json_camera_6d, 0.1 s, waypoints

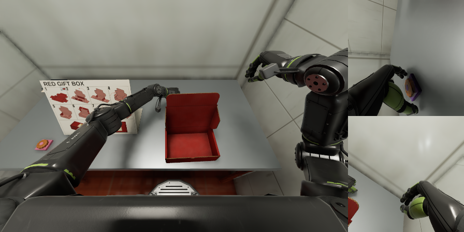R 280 -142 421, 0 20 98, 0 -98 20, 3, tips 15 38 125, 24 56 126, 6 55 126, -10 40 66, -21 39 59. L 2 -125 813, 2 -4 100, -100 -2 1, 84, tips 15 3 125, 23 -96 126, 7 -96 126, -10 -40 66, -22 -39 59. Base. Head 0 54. Camera 1406, 0 -59 -81
{"right": {"position": [0.280, -0.142, 0.421], "rotation": [-1.000, -0.004, -0.004, 0.004, -0.980, 0.198], "gripper": 0.003, "thumb": [0.015, 0.038, 0.125], "index": [0.024, 0.056, 0.126], "middle": [0.006, 0.055, 0.126], "ring": [-0.010, 0.040, 0.066], "little": [-0.021, 0.039, 0.059]}, "left": {"position": [0.002, -0.125, 0.813], "rotation": [-0.024, 0.999, 0.036, -1.000, -0.025, 0.014], "gripper": 0.084, "thumb": [0.015, 0.003, 0.125], "index": [0.023, -0.096, 0.126], "middle": [0.007, -0.096, 0.126], "ring": [-0.010, -0.040, 0.066], "little": [-0.022, -0.039, 0.059]}, "base": [0.000, 0.000, 0.000], "head": [0.000, 0.935]}

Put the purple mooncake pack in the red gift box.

{"right": {"position": [0.279, -0.142, 0.421], "rotation": [-1.000, -0.004, -0.003, 0.003, -0.980, 0.198], "gripper": 0.003, "thumb": [0.015, 0.038, 0.124], "index": [0.024, 0.055, 0.125], "middle": [0.007, 0.055, 0.126], "ring": [-0.010, 0.040, 0.065], "little": [-0.021, 0.039, 0.058]}, "left": {"position": [0.002, -0.125, 0.812], "rotation": [-0.016, 0.999, 0.037, -1.000, -0.017, 0.011], "gripper": 0.081, "thumb": [0.015, 0.000, 0.125], "index": [0.023, -0.094, 0.126], "middle": [0.007, -0.094, 0.126], "ring": [-0.010, -0.040, 0.065], "little": [-0.021, -0.039, 0.059]}, "base": [0.000, 0.000, 0.000], "head": [0.001, 0.935]}
